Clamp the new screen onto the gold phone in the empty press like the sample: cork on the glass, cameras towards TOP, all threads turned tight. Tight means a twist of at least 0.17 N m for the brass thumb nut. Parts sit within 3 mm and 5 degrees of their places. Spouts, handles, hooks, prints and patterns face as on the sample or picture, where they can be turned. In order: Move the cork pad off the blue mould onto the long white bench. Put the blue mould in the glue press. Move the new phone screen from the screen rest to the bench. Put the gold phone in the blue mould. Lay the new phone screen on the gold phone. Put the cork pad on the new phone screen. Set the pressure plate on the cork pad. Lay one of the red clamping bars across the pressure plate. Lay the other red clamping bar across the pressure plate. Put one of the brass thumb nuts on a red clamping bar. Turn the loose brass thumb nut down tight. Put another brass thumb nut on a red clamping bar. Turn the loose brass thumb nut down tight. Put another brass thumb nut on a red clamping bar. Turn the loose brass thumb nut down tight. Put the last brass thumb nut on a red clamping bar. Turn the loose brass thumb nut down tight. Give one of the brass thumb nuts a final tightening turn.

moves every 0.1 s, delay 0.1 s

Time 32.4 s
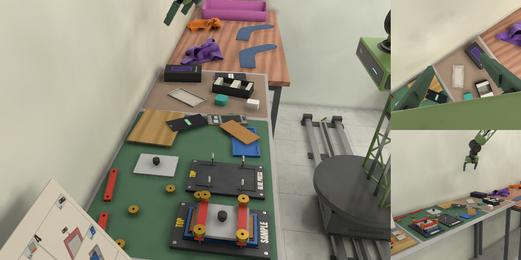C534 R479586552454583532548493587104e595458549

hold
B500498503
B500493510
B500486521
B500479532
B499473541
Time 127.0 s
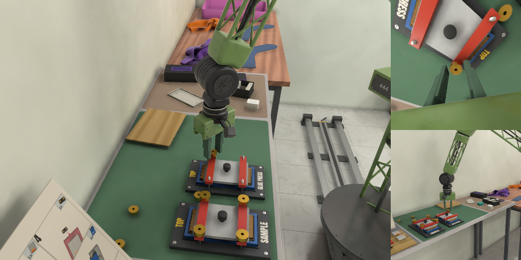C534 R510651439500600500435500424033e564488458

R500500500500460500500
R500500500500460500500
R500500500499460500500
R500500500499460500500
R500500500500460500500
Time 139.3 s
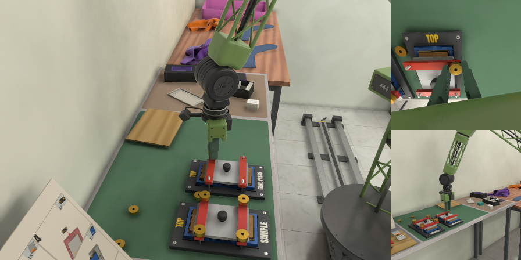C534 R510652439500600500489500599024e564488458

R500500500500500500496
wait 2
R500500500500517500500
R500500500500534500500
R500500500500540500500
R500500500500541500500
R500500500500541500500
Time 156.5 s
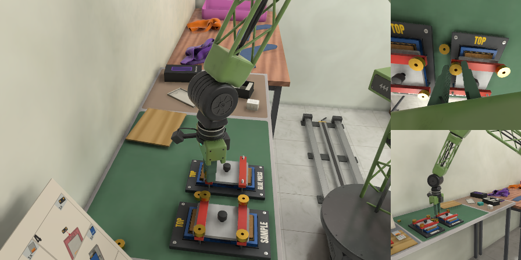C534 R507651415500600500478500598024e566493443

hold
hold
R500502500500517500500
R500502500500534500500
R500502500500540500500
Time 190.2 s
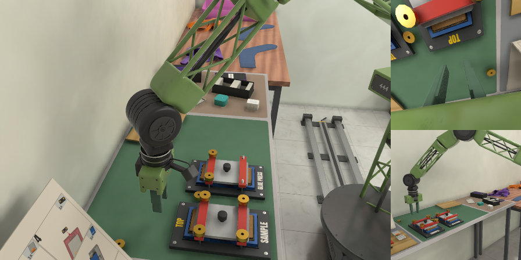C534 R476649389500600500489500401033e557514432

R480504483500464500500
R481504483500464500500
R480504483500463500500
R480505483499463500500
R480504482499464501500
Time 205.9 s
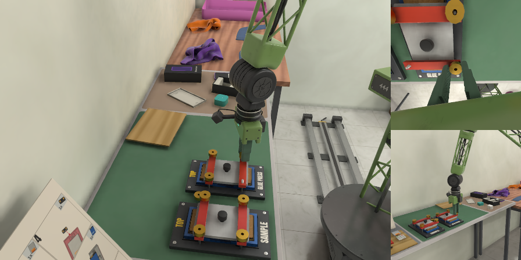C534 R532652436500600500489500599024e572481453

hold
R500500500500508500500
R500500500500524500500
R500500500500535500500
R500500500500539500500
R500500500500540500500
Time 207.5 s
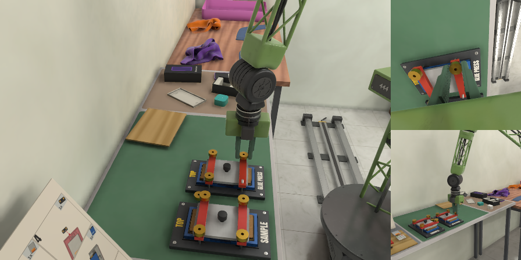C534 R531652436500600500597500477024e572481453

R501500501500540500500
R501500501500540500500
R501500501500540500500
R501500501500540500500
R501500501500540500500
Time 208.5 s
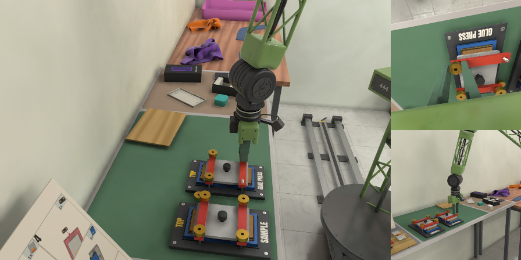C534 R531652437500600500481500402024e572481453

R501500500500540500500
R501500500500540500500
R501500499499540500500
R501500499499540500500
R501500499500540500500
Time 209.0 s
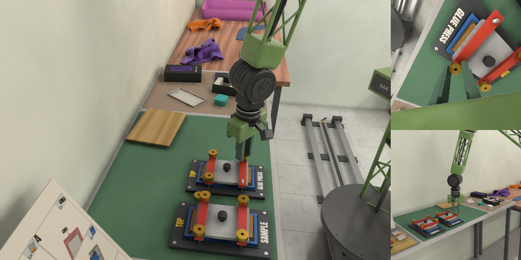C534 R531652437500600500419500442024e571481453

R501500499500541500500
R501500499500541500500
R501500499500540500500
R500500499500540500500
R500500499500540500500
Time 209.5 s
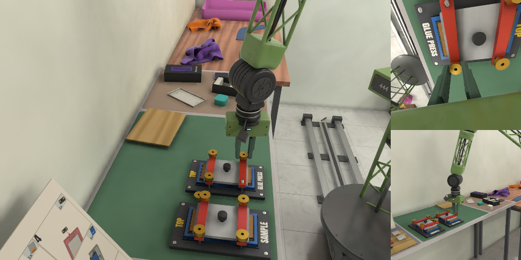C534 R532652437500600500401500515024e571481453

R500500499500540501500
R500500499500540501500
R500500499500540500510
R500500499500529500509
R500500499500513501500
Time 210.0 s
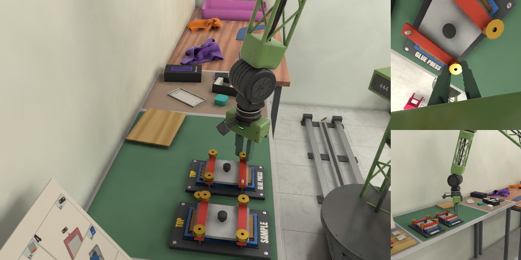C534 R532652436501600500437500578031e571481453

R500500500
R500500500500500500500
R500500500500489500500
R500500500500473500500
R500500500500463500500
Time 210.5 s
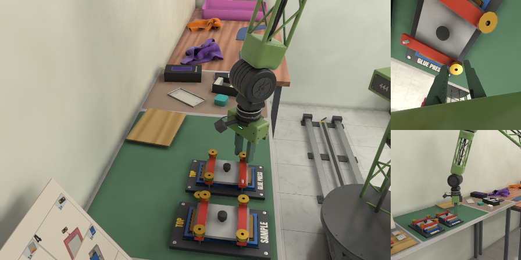C534 R532652436500600500437500577033e572481453

R500500500500460500500
R500500500500459500500
R500500500500460500500
R500500500500460500500
R500500500500460500500
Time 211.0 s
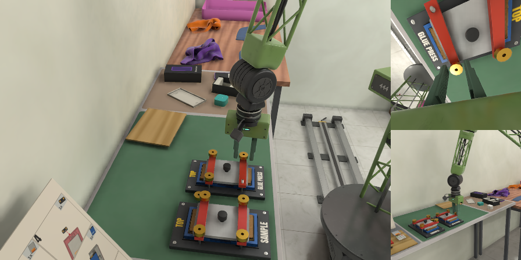C534 R532652436500600500400500507033e572481453

R500500500500460500500
R500500500500460500500
R500500500500460500500
R500500500500459500500
R500500500500459500500
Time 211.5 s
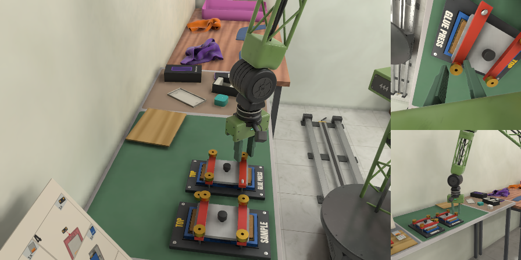C534 R532652436500600500423500436033e572481453

R500500500500460500500
R500500500500460500500
R500500500500460500500
R500500501500460500500
R500500501500460500500
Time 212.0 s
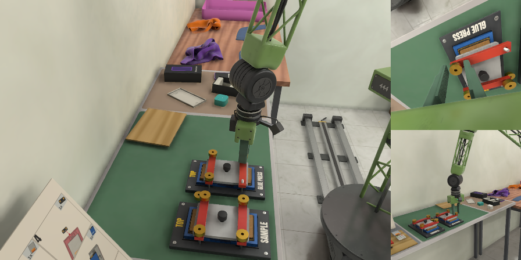C534 R532652436500600500489500401033e571481453

R500500500500460500500
R500500499500460500500
R500500500500460500500
R500500500500459500500
R500500500500459500500
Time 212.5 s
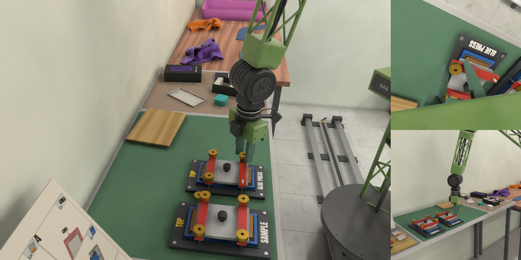C534 R532652436500600500554500416033e571481453

R500500500500460500500
R500500500500460500500
R500500500500460500500
R500500500500460500500
R500500500500460500500
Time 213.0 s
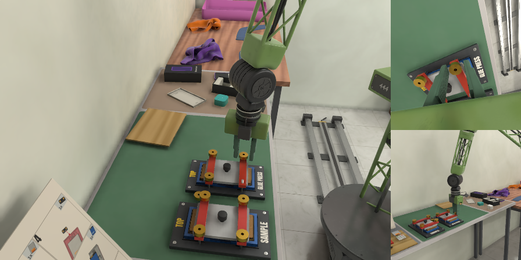C534 R532652436500600500599500485033e571481453

R500500500500460500500
R500500500500460501500
R500500500500460501500
R500500500500460500500
R500500500500460499500
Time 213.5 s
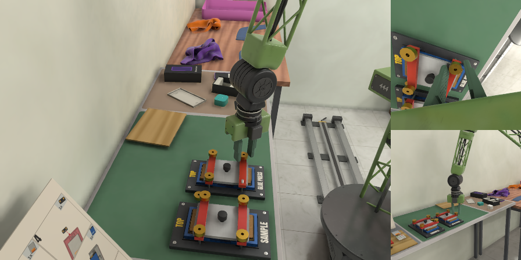C534 R532652436500600500582500558033e572481453

R500500500500460500500
R500500500500459500500
R500500500500459500500
R499500500500460500500
R500500500500461500500
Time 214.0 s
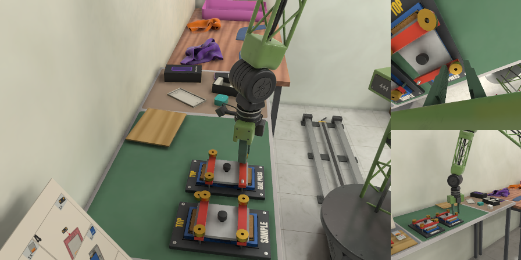C534 R532652436500600500519500598033e571481453

R500500500500474500500
R500500500500490500500
hold
R500500500500500500488
hold
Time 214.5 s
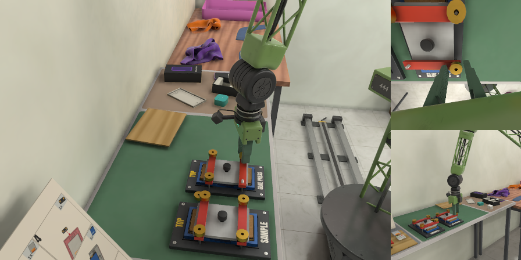C534 R532652436500600500487500599033e571481453

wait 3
R500500500500500500496
hold
hold
R500500500500517500500
R500500500500534500500
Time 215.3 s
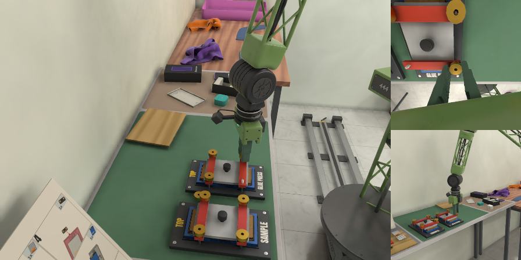C534 R532652436500600500491500600024e571481453

R500500500500540500500
R500500500500540500500
R500500500500540500500
R500500500500540500500
R500500500500541500500
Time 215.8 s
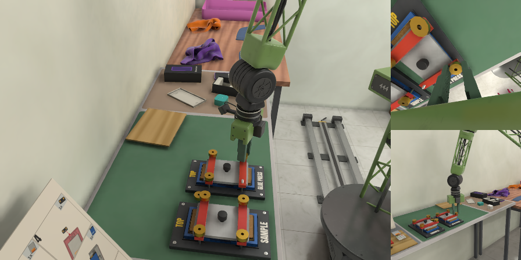C534 R532652436500600500561500579024e571481453

R500500500500541500500
R500500500500540500500
R500500500500540500500
R500500500500540500500
R500500500500540500500
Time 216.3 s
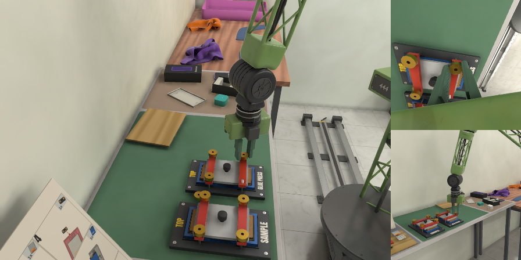C534 R532652436500600500599500514024e571481453

R500500500500540500500
R501500500500540500500
R501500500500540500500
R501500500500541500500
R501500500500541500500
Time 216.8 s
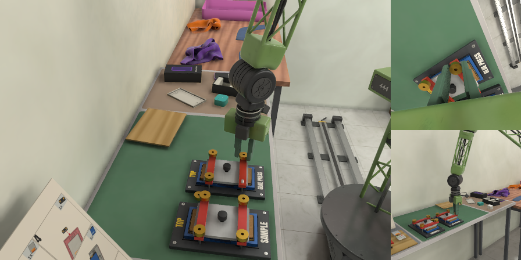C534 R531652436500600500581500442024e571481453

R501500500500540500500
R501500500500540500500
R501500500500540500500
R501500500500540500500
R501500500500540500500
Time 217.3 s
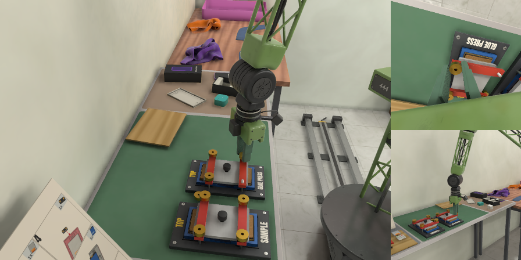C534 R531652436500600500526500403024e571481453

R501500500500541500500
R501500500500541500500
R501500500500540499500
R501500500500540499500
R501501500500540500500
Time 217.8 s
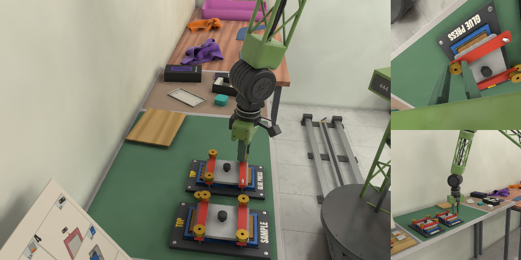C534 R531652437500600500445500416024e571481453

R501501500500540500500
R501501499500540500500
R501501499500540500500
R501501499500541500500
R501501500500541500500
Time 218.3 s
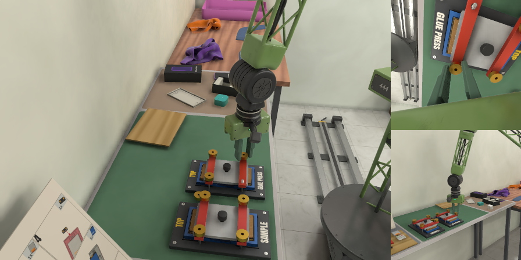C534 R531652437500600500403500478024e571481453

R501501500500540500500
R500501499500540500500
R500501499500540500500
R500501499500540500500
R500501499500540500500
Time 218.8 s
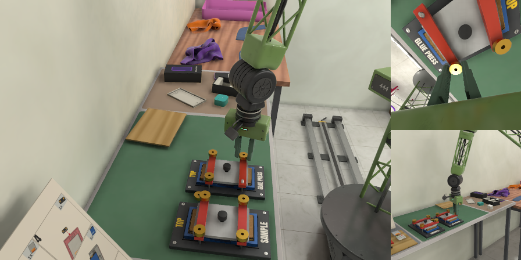C534 R532652437500600500414500551024e571481453

R500501499500535500510
R500501499500520500508
hold
hold
R500499501500495500500
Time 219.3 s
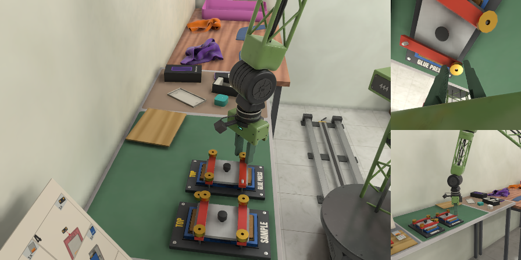C534 R532652436500600500442500581032e571482453

R500500500500480500500
R500500500500466500500
R500500500500460500500
R500500500500459500500
R500500500500460500500
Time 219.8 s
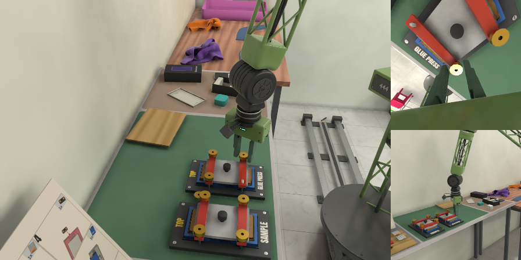C534 R532652436500600500409500542032e571481453

R500500500500460500500
R500500500500460500500
R500500500500460500500
R500500500500460500500
R500500500500460500500
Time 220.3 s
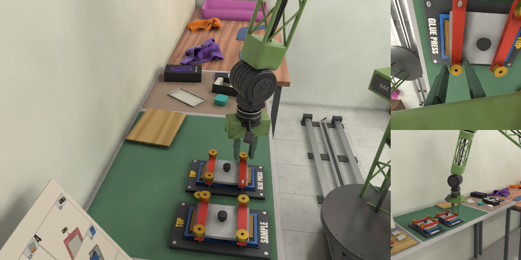C534 R532652436500600500405500468032e571481453

R500500500500459499500
R500500500500459499500
R500500500500460500500
R500500500500460500500
R500500500500460500500
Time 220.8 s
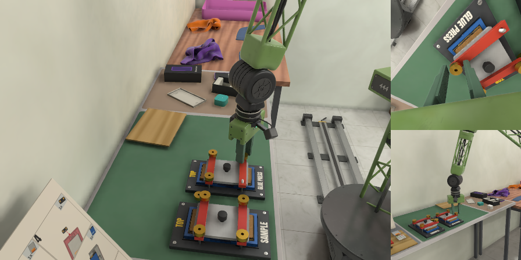C534 R532652436500600500454500411032e571481453

R500500500500460500500
R500500500500460500500
R500500500500460500500
R500500500500460500500
R500500500500459500500
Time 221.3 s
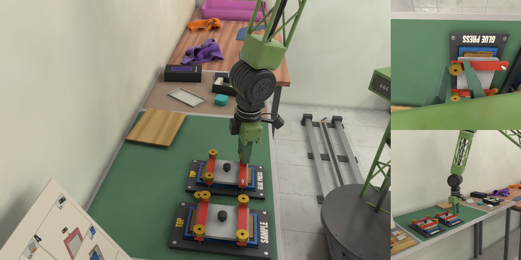C534 R532652436500600500521500402032e571481453

R500500500500459500500
R500500500500460500500
R500500500500460500500
R500500500500460500500
R500500500500460500500
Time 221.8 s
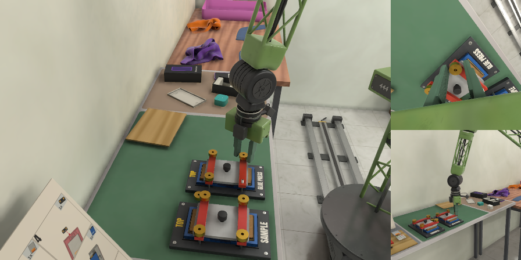C534 R532652436500600500583500444032e571481453

R500500500500460500500
R500500500500460500500
R500500500500460500500
R500500500500459500500
R500500500500459500500
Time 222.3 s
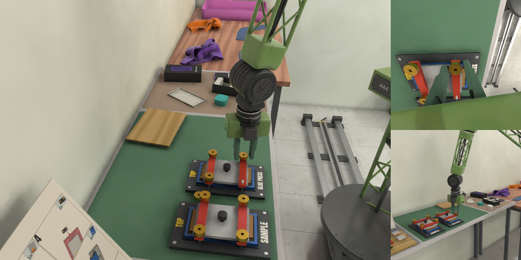C534 R532652436500600500597500525032e571481453

R500500500500460500500
R500500500500460500500
R500500500500460500500
R500500500500460500500
R500500500500464500500
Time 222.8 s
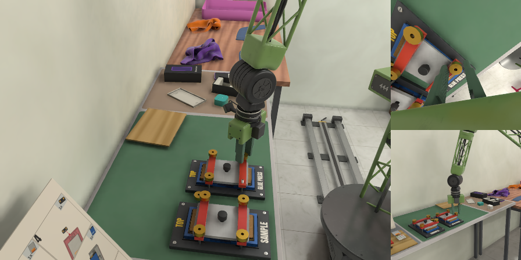C534 R532652436500600500553500585032e571481453

R500500500500478500500
hold
hold
R500500500500500500485
hold
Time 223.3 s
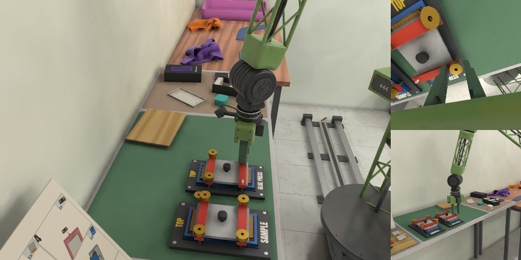C534 R532652436500600500528500596032e571481453

hold
hold
hold
R500500500500501500492
hold
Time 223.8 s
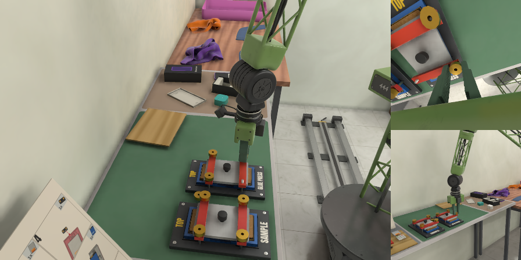C534 R532652436500600500528500596024e571481453

R500500500500500500500
hold
hold
R500500500500517500500
R500500500500534500500
R500500500500540500500
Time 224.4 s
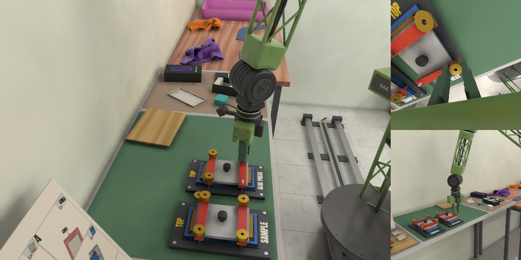C534 R532652436500600500551500586024e571481453

R500500500500540500500
R500500500500540500500
R500500500500540500500
R500500501500541500500
R500500501500541500500
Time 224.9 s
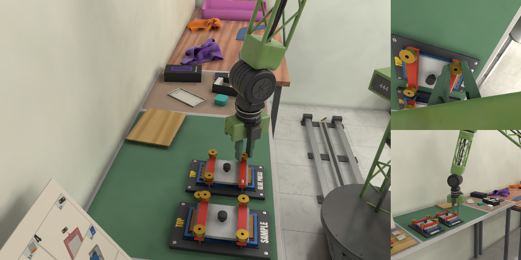C534 R532652436500600500596500526024e571482453

R500500501500540500500
R500500501500540500500
R501500501500540500500
R501500501500540500500
R501500501500541500500
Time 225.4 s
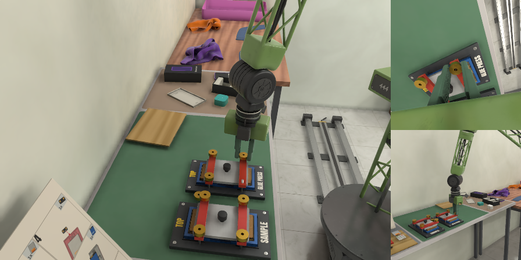C534 R531652436500600500588500453024e571482453

R501500501500541500500
R501500501500539500500
R501500501500529500500
R501500501500519500500
R501500500500515500500
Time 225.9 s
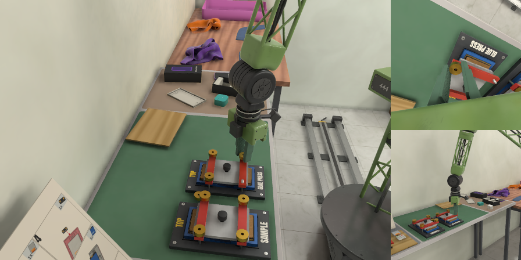C534 R531652436500600500546500411024e571482453

R501500500500514500500
R501500500500514500500
R501500500500514500500
R501500500500513500500
R501500500500513500500
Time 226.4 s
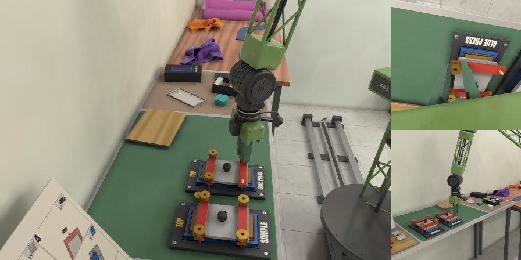C534 R531652436500600500522500402024e571482453

R501500500500514500500
R500500500500498500500
hold
hold
hold
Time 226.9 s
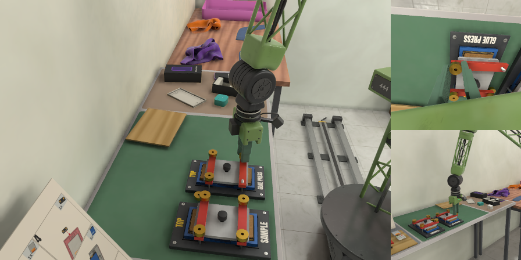C534 R531652436500600500518500402024e571482453

hold
R500500500500516500500
R500500500500532500500
R500500500500526500500
hold
R500500500500503500500
